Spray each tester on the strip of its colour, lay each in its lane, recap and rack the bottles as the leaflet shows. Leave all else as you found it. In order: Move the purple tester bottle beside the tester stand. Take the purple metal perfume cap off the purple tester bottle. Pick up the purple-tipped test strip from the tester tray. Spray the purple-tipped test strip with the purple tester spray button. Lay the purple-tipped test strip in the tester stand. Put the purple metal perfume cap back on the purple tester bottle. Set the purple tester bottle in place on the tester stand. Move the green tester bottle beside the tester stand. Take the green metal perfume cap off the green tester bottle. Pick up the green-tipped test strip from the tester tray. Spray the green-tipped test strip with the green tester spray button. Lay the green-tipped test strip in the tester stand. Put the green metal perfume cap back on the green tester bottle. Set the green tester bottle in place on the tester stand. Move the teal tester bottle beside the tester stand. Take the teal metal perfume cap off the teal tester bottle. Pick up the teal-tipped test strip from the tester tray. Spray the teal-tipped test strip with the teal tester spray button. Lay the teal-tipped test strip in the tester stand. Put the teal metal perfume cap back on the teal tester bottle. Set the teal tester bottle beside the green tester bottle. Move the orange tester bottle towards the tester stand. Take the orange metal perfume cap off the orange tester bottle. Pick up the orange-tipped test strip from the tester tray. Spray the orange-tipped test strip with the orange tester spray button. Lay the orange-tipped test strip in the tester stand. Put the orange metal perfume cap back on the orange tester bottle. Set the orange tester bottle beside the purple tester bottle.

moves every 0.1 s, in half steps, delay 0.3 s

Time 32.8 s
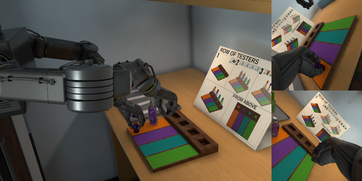C523 R516612456500600500591500541005t513531605i520548605m505548605r492534556l482533550e472549376 L485642490500600502401500511016t513476604i520449605m505447605r492464547l482465543e434577559

Lt499502500i500498500m500498500
L497498500t500502500i500497500m500498500
Lt500504500i500496500m500496500
Lt500503500i500496500r500500501l500500501
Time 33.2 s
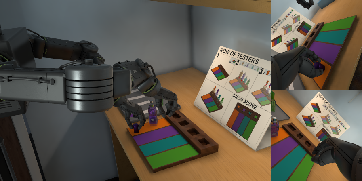C523 R516612456500600500591500540005t513531605i520548605m505548605r492534556l482533550e472549376 L485641490500600502401500511020t512478605i520447605m505445605r492464547l482465543e434577559

Lt500501500i500497500r500502505l501502502
Li500498500r500501503l500501504
Lt501499500r500502505l500501503
R496500501 L499500501r500501504
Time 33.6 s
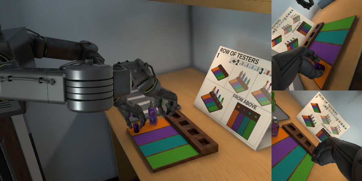C523 R516612456500600500591500540005t513531605i520548605m505548605r492534556l482533550e472549376 L485641490500600502401500511027t512481605i520443605m505441605r492464549l482466544e434577559

Lr500501504l500500501
Lr500500502l500500501
Lr500500501l500500501
Ll500500501
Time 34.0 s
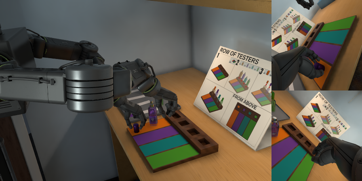C523 R515612456500600500591500540005t513531605i520548605m505548605r492534556l482533550e472549376 L485641490500600502401500511027t513481605i520442605m505441605r492466554l482467547e433577559

Ll500500501
Ll500500501
R497498506 L499490501t500504500i500495501m500496500l501500502
R495498515 L499476501
R490498539 L497458506500498500500
R483496564e523500558 L497444511500494500500i500499500
R476496592e528500583 L497448532500488500500t500496499i500503499m500502499
